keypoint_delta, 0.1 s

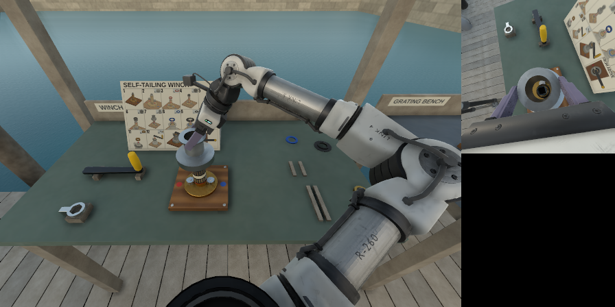R -111 327 431, -58 82 3, 5 0 100, 80. Base. Camera 571, 0 68 74, 100 0 0

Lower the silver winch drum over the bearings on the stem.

R501527500500500510500500490
